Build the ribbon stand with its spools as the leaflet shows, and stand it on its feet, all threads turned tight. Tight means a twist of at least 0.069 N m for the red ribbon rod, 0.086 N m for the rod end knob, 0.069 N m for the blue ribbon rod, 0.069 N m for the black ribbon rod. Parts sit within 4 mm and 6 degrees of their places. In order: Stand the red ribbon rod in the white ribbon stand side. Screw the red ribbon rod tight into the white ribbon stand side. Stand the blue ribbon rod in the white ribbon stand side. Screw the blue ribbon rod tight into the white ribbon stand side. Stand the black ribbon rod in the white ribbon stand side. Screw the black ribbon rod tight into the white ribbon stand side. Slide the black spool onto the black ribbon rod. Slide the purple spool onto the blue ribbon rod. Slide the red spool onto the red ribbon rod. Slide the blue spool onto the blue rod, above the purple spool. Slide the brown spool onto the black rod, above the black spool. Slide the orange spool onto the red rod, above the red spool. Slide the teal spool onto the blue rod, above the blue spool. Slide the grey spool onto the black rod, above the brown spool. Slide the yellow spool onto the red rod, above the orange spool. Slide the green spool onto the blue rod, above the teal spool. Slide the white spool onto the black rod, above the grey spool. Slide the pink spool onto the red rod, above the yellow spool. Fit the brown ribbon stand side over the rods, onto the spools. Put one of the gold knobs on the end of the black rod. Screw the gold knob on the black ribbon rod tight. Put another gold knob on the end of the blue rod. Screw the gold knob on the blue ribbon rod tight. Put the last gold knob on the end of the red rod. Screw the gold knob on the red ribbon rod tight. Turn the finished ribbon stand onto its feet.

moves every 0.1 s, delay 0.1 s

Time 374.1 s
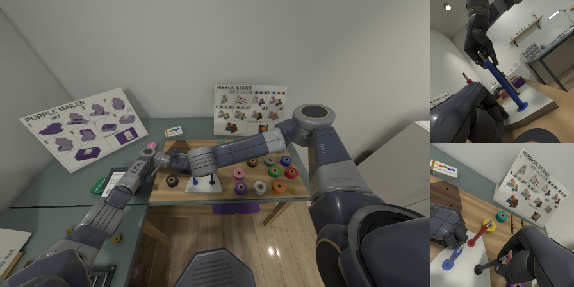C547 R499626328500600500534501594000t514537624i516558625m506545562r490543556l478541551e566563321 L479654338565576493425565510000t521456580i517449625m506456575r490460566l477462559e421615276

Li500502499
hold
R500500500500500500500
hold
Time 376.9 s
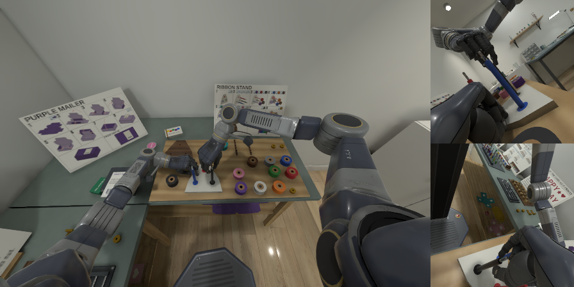C548 R499626328500600500434500425007t515531625i515563625m507543574r490540566l478539559e583566315 L479654338565576493425565510000t521456580i517449625m506456575r490460566l477462559e420615276

R500501501500445499500e445495514 Li501504498
R500501501501445499500
R501500501501454499500e457491506 Li501505498
R501500501501475499500
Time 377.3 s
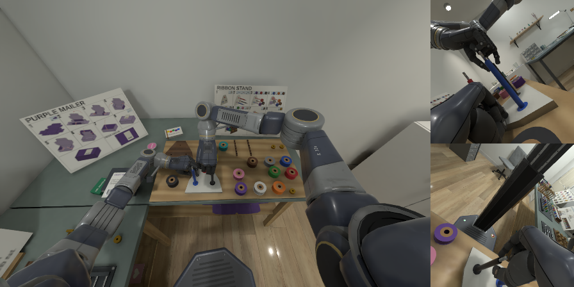C547 R499627328499600500509500400007t515531625i515563625m507543574r490540566l478539560e561566321 L479655338565576493425565510000t521456580i517449625m506456575r490460566l477462559e421614276

hold
hold
hold
Li500505498
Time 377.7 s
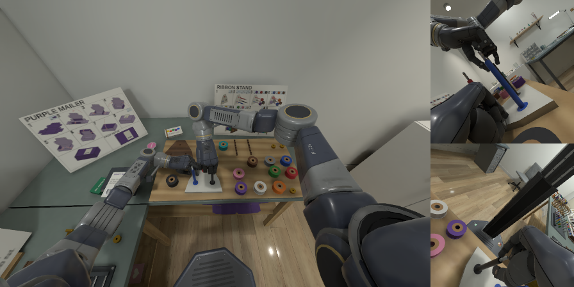C548 R499626328500600500522500403007t515531625i515563625m507543574r490540566l478539560e556563322 L479654338565576493425565510000t521456580i517449625m506456575r490460566l477462559e420615276

R500500500
Re499507500
Re500517499
Re501521498
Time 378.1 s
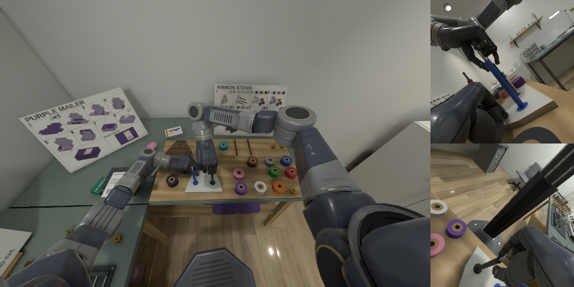C547 R499626328500600500522500403007t515531625i515563625m507543574r490540566l478539560e556565322 L479654338565576493425565510000t521456580i517449625m506456575r490460566l477462559e421615276

Re499521498
Rt500507500i501495500e498518498
hold
R501500500500501499500t500507500i501495500e500497500
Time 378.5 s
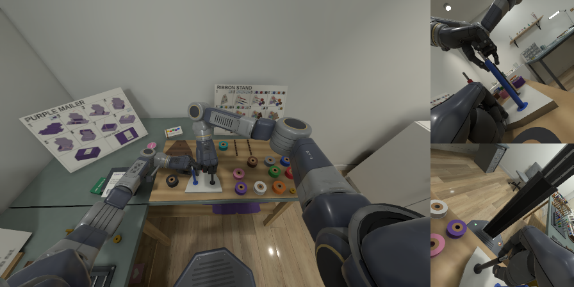C547 R499626328500600500522500402003t515534625i516561626m507543574r490540566l478539560e556573321 L479654338565576493425565510000t521456580i517449625m506456575r490460566l477462559e421614276

Rt500503499i500498499e500492501
R501500500500501500500t501508497i501492497m500500499l500500499
Rt501514495i502486495m500500497r500500497l500500497e500495501
Rt502518493i503482493l501500497e500493501
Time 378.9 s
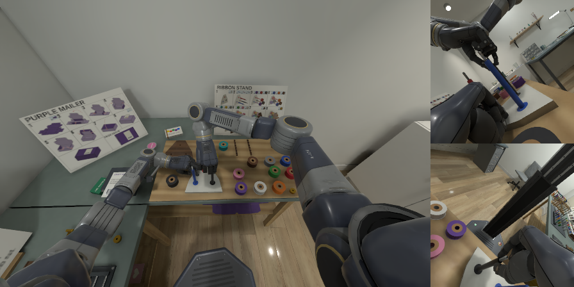C547 R499627328501600500521500402000t515536625i516559625m507543574r490540566l478539559e556572321 L479654338565576493425565510000t521456580i517449625m506456575r490460566l477462559e421615276

R501500500500501500500i503483494m500500497r500500497e501490501
R501500500500508500500m500500497r500500497l501501498e504494501
R501500500500526500500m500500497l501501498 Li501506498
R501500500500543501500m500500497r500500497l500500498e538509494
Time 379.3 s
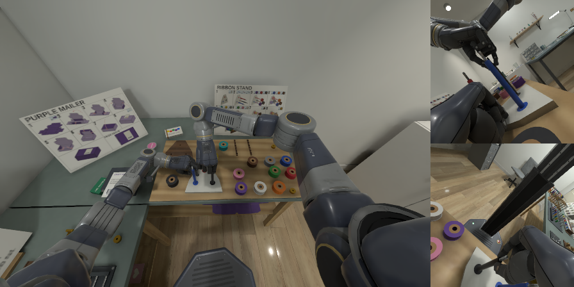C547 R499627328501600501510500401000t515537624i516558625m507543570r490540561l479540556e557569321 L479654338565576493425565510000t521456580i517449625m506456575r490460566l477462559e421615276

R501500500500552501500m500500497r500500497l500500498
R501500500500554501500
R501500500500554501500t503517494m500500497r500501498l500501498
R501500500500554501500e547507478
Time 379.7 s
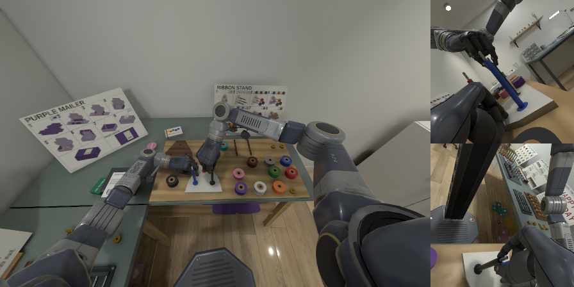C548 R499627328501600500437501422000t514537624i516558625m507543566r490540559l479540553e576574316 L479654338565576493425565510000t521456580i517449625m506456575r490460566l477462559e420615276

R500500500501555500500
R500500500501552500500t504518494m500501498r499501499l500501498e536491480
R500500499501545501500 Li501506497
R500500500501538501500e517474492
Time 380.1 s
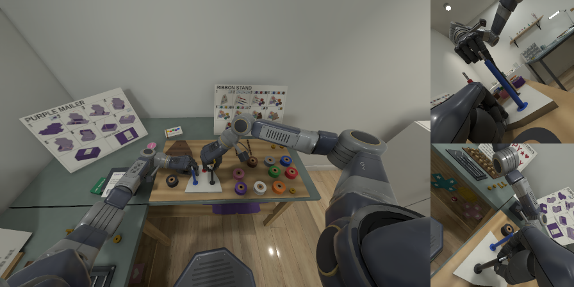C547 R499627329501600500401501490000t514537624i516558625m507544564r490541557l478541551e594574307 L479654338565576493425565510000t521456580i517449625m506456575r490460566l477462559e420614276

R500500500500535501500r500501499
R499500499500535500500e504495498
R499500499500536500500
R499500499500537500500
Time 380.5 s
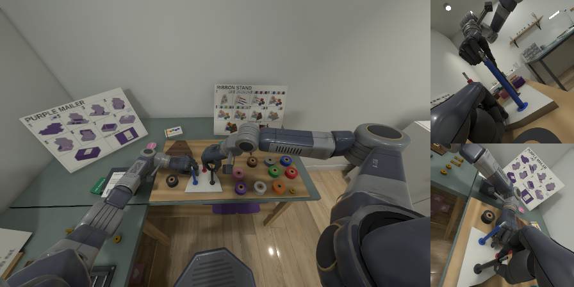C547 R499627328501600500410501543000t514537625i516558625m507545563r490542556l478542551e599566305 L479654338565576493425565510000t521456580i517450625m506456575r490460566l477462559e420615276

R499500499500541500500
R499500500501545500500
R498500500501548500500 Li501505498
R498500501501552500500e448516524
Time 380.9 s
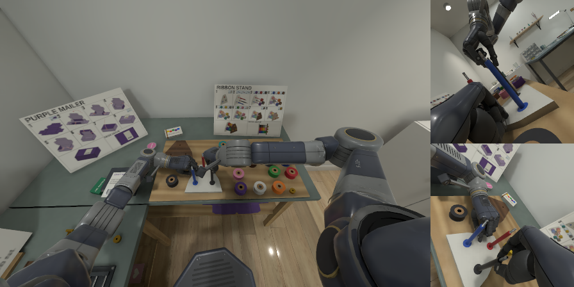C547 R499627328500600500445500584000t514537625i516558625m507545563r490542556l478542551e593573309 L479654338565576493425565510000t521456580i517450625m506456575r490460566l477462559e420614276

R499500501500555500500
R499500500500555499500t506518493i502485494r500501499e438503519
R499500500500538498500e455489514 L502512497
R499499500501516498500 Li500504498
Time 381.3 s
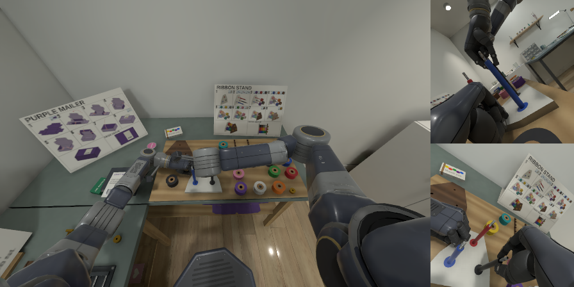C547 R499627328499600500529500596000t513537624i516558625m507545563r490543556l478542550e570578318 L479654338565576493425565510000t521456580i517450625m506456575r490460566l477462559e420614276

R500499500500504499500
hold
Rt506516494i502486495
Rt503508498i501494498e499496501
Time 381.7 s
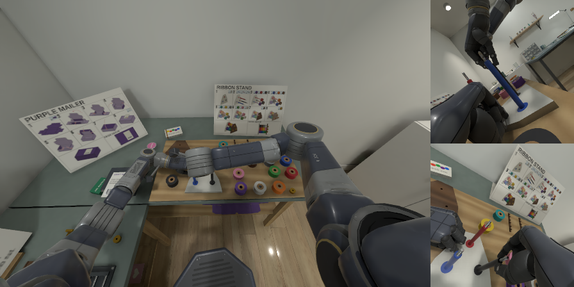C547 R499627328500600501536500593000t514537624i516558625m507545563r490543556l478542550e565576319 L479654338565576493425565510000t521456580i517450625m506456575r490460566l477462559e420615276

R500500501500499500500t500499500i500501500e501489502
R500500501500483500500t500498500i500502500e515480500
R500500500499461499500t501498500i500503500 Li500504498
R501500500499449499500t500497500i499504500
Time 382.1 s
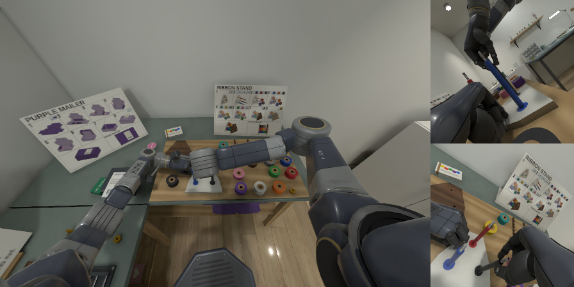C547 R499627328500600501518499598003t513534625i516559625m507545563r490543555l478542550e568572319 L479654338565576493425565510000t521456580i517449625m506456575r490460566l477462559e421615276

R502500500500446500500t500497500i499503500
R502500499500448500500e552485476
R501501499499450500500t501498500m500500502r500499502l500499501
R501501500499455500500m500497504r500498506l501498505e523462485
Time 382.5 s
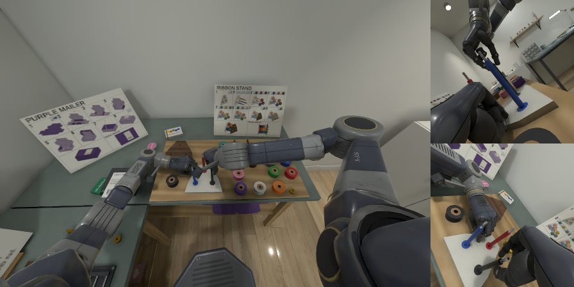C547 R499627328501600500443501582008t513531625i515563625m507545563r490543556l478542550e590566311 L479655338565576493425565510000t521456580i517449625m506456575r490460566l477462559e420615276

R501500501500465501500t501500500m499499507r500499504l500499504e507452492
R500499501500472501500t501500500m499500504r500497504l501498504e496455496
R500499502500474500500m500500503r500499505l500499504e496473498
R500499503500474500500m500500502l501499504
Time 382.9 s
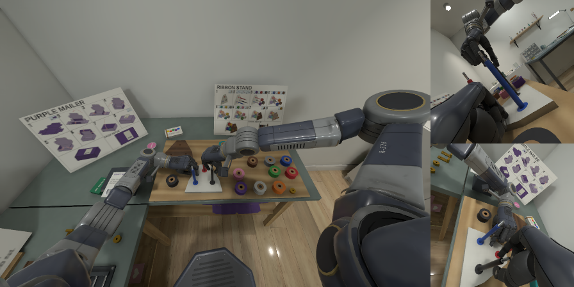C547 R499627328501600500409501542008t514530625i515563625m506543569r490540561l479539555e594547307 L479654338565576493425565510000t521456580i517449625m506456575r490460566l477462559e420615276

R500500501499473501500
R501500500499471501500m500500502r500500502l500500502
R501500500500469500500m500500502r500500501l500500501e498535504
R500500500500462500500m500500502
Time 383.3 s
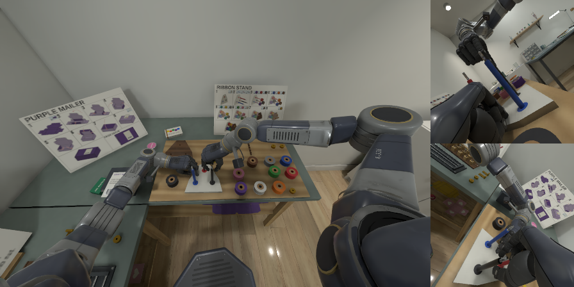C547 R499626328500600500400500502008t515530625i515563625m506542571r490540565l479539559e596555307 L479654338565576493425565510000t521456580i517449625m506456575r490460566l477462559e420615276

R499500500500453500500m500500502e474525516
R499500500500447500500m500501502
R500501500500445500500e454509522
R500501500500445499500
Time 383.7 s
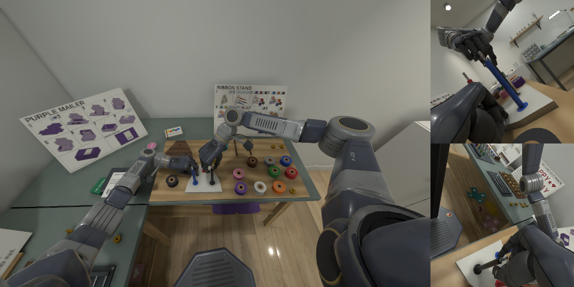C548 R499627328500600500424500435008t515530625i515563625m507543573r490540566l479539559e587567313 L479654338565576493425565510000t521456580i517449625m506456575r490460566l477462559e420615276

R500500500500446499500e445497518 Li500504498
R500500500500446499500
R500500501501445499500e447492509
R500500501501459499500
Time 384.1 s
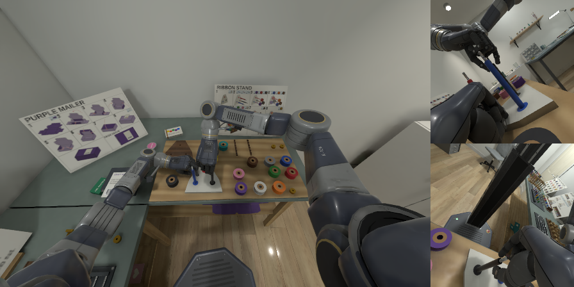C548 R499627328499600499496499400008t515530625i515563625m507543574r490540566l479539559e565567320 L479654338565576493425565510000t521456580i517449625m506456575r490460566l477462559e420615276

R501500501501482499500
hold
hold
hold
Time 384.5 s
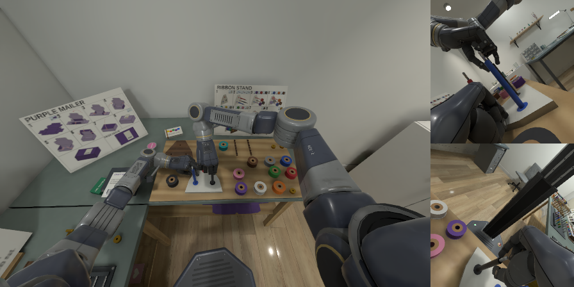C548 R499627328500600500522500402008t515530625i515563625m507543574r490540566l479539559e556565321 L479654338565576493425565510000t521456580i517449625m506456575r490460566l477462559e421615276

R500500500
Rt500506500i500495500
hold
Rt500506500i501495500
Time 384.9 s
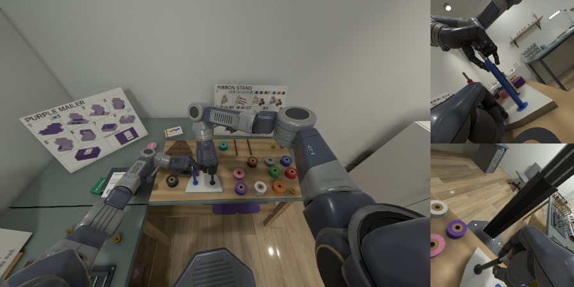C548 R499627328500600500522500402004t515533625i515561626m507543574r490540566l479539559e556565321 L479654338565576493425565510000t521456580i517449625m506456575r490460566l477462559e421615276

R501500500500501500500t500506500i500498500
Rt501505498i501495498
R500501500500501500500t501511496i502488496m500500498r500501498l500501498
R500501500500501500500t502517493i503482493m500500497r500500497l501500497
